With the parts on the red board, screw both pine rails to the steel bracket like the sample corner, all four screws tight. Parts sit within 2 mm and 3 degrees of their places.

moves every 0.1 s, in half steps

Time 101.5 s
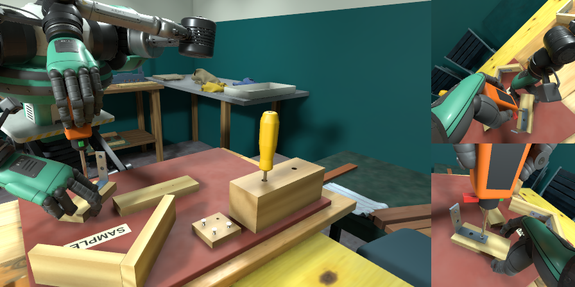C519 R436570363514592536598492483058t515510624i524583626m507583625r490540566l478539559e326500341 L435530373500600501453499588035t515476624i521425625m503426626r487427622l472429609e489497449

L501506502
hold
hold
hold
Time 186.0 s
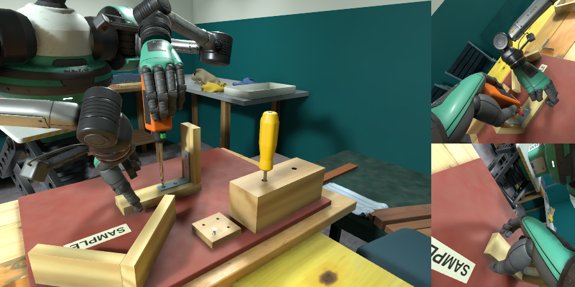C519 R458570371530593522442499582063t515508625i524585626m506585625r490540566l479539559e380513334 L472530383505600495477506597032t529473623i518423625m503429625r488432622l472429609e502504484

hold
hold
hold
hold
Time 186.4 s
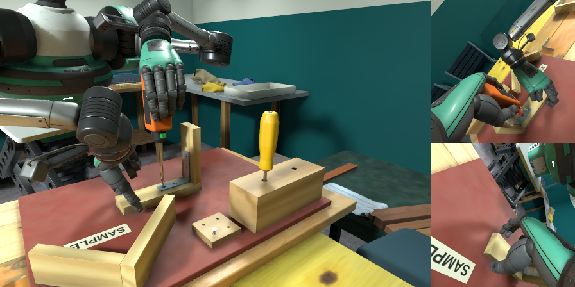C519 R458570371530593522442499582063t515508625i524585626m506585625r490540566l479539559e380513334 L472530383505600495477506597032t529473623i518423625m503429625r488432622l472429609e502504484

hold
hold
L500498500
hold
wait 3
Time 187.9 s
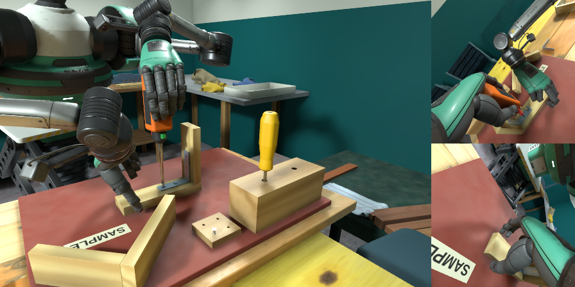C519 R458570371530593522442499582063t515508625i524585626m506585625r490540566l479539559e380513334 L472530383505600494477507597032t529473623i518423625m503429625r488432622l472429609e502504484

hold
hold
L501498497503500501500
L502498493505500502500
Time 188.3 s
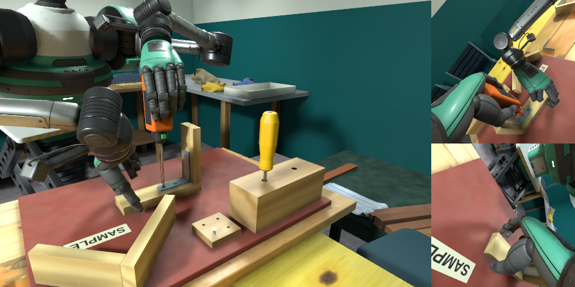C519 R458570371530593522442499582063t515508625i524585626m506585625r490540566l479539559e380513334 L472530383505600494477507597032t529473623i518423625m503429625r488432622l472429609e502504484

L502498489507500502500
L504498488507500502500
L504498488507500502500
L505496490507500502500
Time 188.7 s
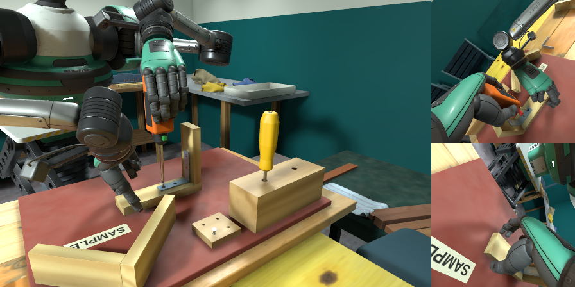C519 R458570371530593522442499582063t515508625i524585626m506585625r490540566l479539559e380513334 L473530381503600500477501597032t529473623i518423625m503429625r488432622l472429609e502503480

L504496492
L501498497503500501500t497461481i501525494m501515494
L500498500
hold
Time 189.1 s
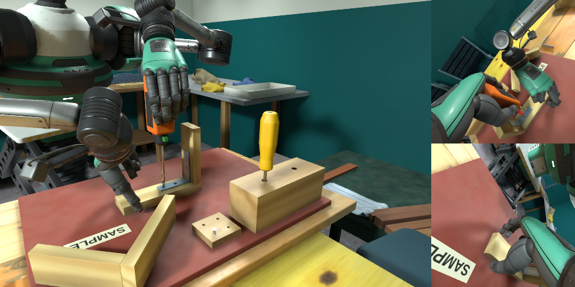C519 R458570371530593522442499582063t515508625i524585626m506585625r490540566l479539559e380513334 L473530380502600503477498597032t529473623i518423625m503429625r488432622l472429609e501503478

hold
hold
hold
hold
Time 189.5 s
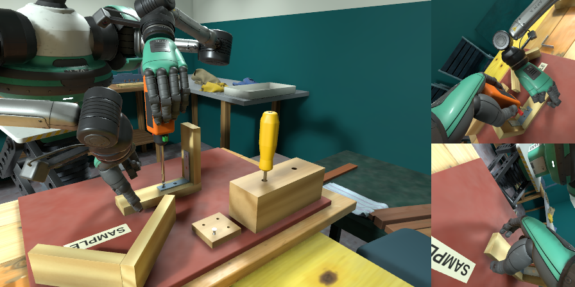C519 R458570371530593522442499582063t515508625i524585626m506585625r490540566l479539559e380513334 L473530380502600503477498597032t529473623i518423625m503429625r488432622l472429609e501503478

hold
hold
hold
hold
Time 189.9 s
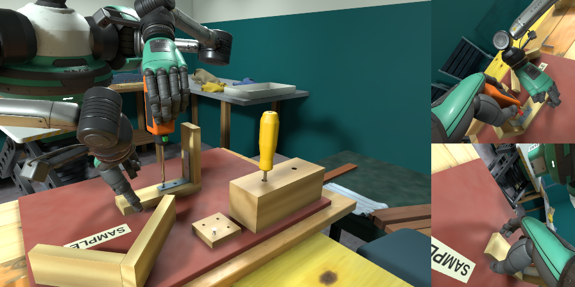C519 R458570371530593522442499582063t515508625i524585626m506585625r490540566l479539559e380513334 L473530380502600503477498597032t529473623i518423625m503429625r488432622l472429609e501503478

hold
hold
hold
L499496503
hold
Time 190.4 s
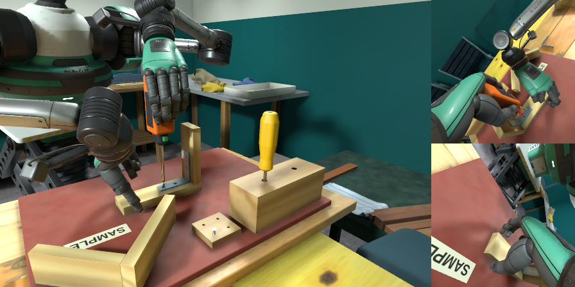C519 R458570371530593522442499582063t515508625i524585626m506585625r490540566l479539559e380513334 L473530380502600503477498597032t529473623i518423625m503429625r488432622l472429609e501503478

L498498501
hold
hold
hold
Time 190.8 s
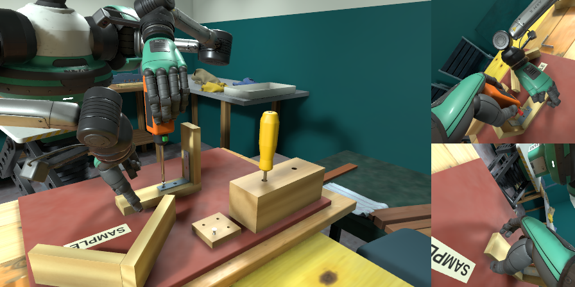C519 R458570371530593522442499582063t515508625i524585626m506585625r490540566l479539559e380513334 L473530380502600502477498597032t529473623i518423625m503429625r488432622l472429609e501503478

hold
hold
hold
hold
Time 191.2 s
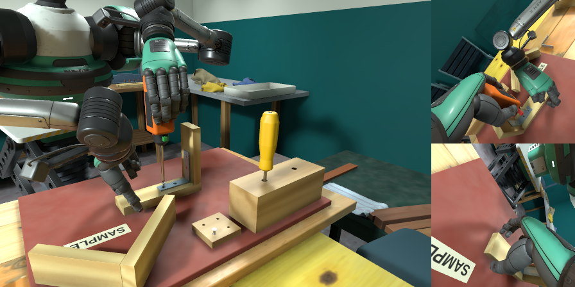C519 R458570371530593522442499582063t515508625i524585626m506585625r490540566l479539559e380513334 L473530380502600502477498597032t529473623i518423625m503429625r488432622l472429609e501503478

hold
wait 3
L498502501
L498506501
L501510502
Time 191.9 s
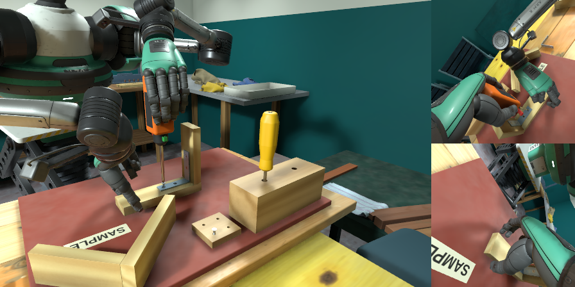C519 R458570371530593522442499582063t515508625i524585626m506585625r490540566l479539559e380513334 L473530380502600502477498597032t529473623i518423625m503429625r488432622l472429609e501503478

hold
hold
L500508500
hold
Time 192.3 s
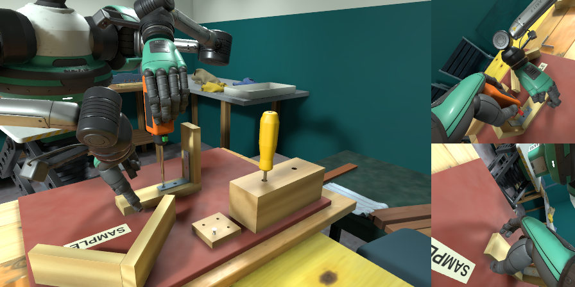C519 R458570371530593522442499582063t515508625i524585626m506585625r490540566l479539559e380513334 L473530380502600502477499597032t530473623i518423625m503429624r488432622l472429609e501503478

Lt494461482m501514495
hold
hold
hold
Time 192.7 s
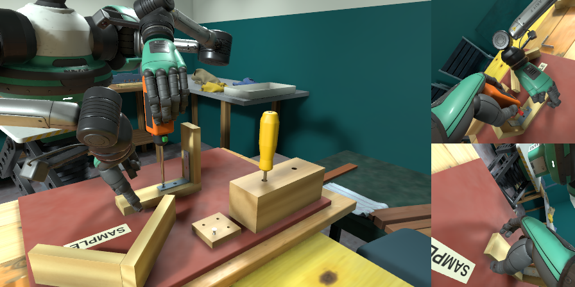C519 R458570371530593522442499582063t515508625i524585626m506585625r490540566l479539559e380513334 L473530380502600502477498597032t530473623i518423625m503429625r488432622l472429609e501503478

hold
hold
hold
hold
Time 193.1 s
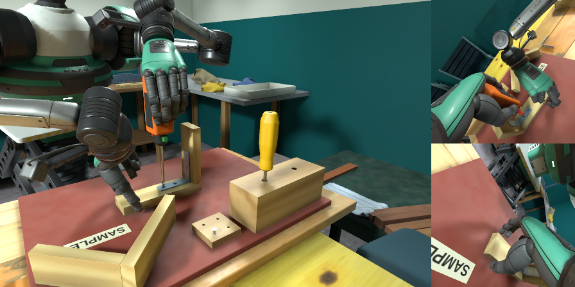C519 R458570371530593522442499582063t515508625i524585626m506585625r490540566l479539559e380513334 L473530380502600502477498597032t530473623i518423625m503429625r488432622l472429609e501503478

hold
hold
hold
hold
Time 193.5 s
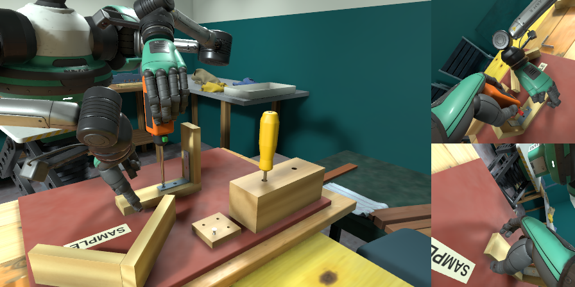C519 R458570371530593522442499582063t515508625i524585626m506585625r490540566l479539559e380513334 L473530380502600502477498597032t530473623i518423625m503429625r488432622l472429609e501503478

hold
hold
hold
hold
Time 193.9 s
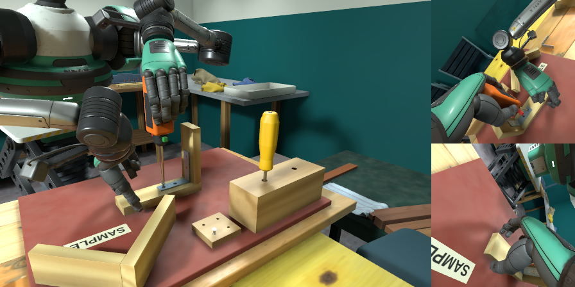C519 R458570371530593522442499582063t515508625i524585626m506585625r490540566l479539559e380513334 L473530380502600502477498597032t530473623i518423625m503429625r488432622l472429609e501503478

hold
Lt493461482
hold
hold
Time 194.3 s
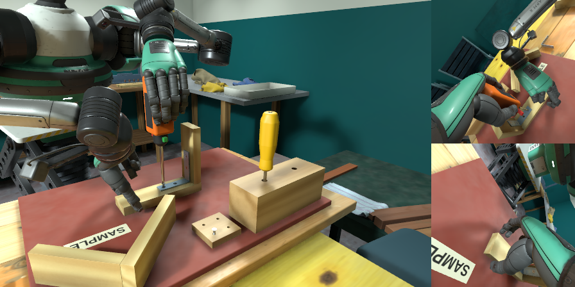C519 R458570371530593522442499582063t515508625i524585626m506585625r490540566l479539559e380513334 L473530380502600502477498597032t529473623i518423625m503429625r488432622l472429609e501503478

hold
hold
hold
hold
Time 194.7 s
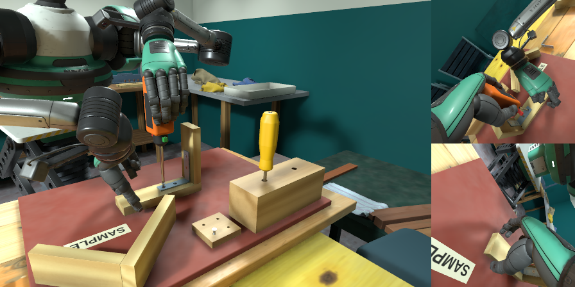C519 R458570371530593522442499582063t515508625i524585626m506585625r490540566l479539559e380513334 L473531380502600502477498597032t529473623i518423625m503429625r488432622l472429609e501503478

hold
hold
L501510502
L501516502
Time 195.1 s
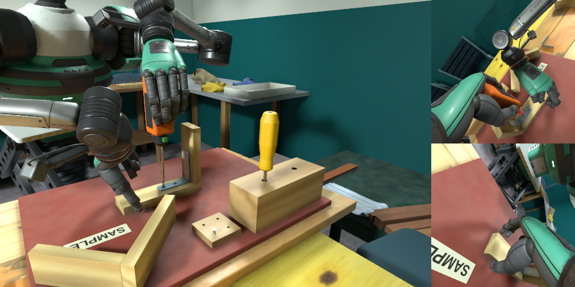C519 R458570371530593522442499582063t515508625i524585626m506585625r490540566l479539559e380513334 L473531380502600502477499597032t529473623i518423625m503429625r488432622l472429609e501503478

L501522502
L503528501
L503532501t493461481i503524494m502512496
L503534501
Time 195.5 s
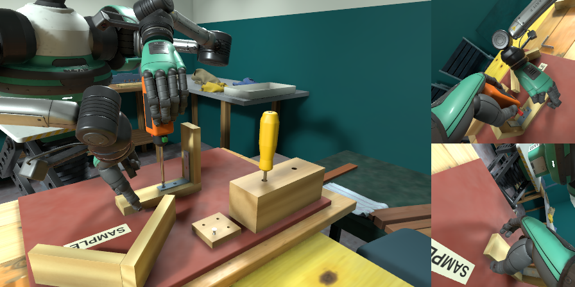C519 R457570372530593522442499582063t515508625i524585626m506585625r490540566l479539559e380513334 L473531380503600501477500597032t529473623i518423625m503430625r488432622l472429609e501504478

L503534501
L503536501
hold
L503536503
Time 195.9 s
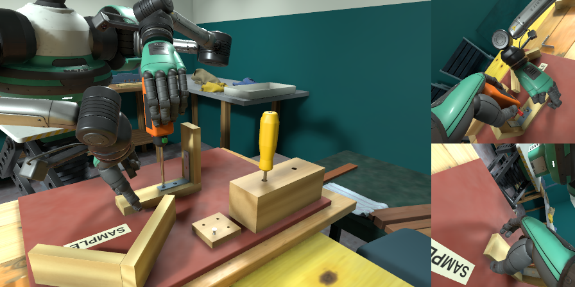C519 R457570372530593522442499582063t515508625i524585626m506585625r490540566l479539559e380513334 L473531380503600501477500597032t529474623i519423625m503430625r488432622l472429609e501504478

L503536503
L503536501
L503536501
L503536501
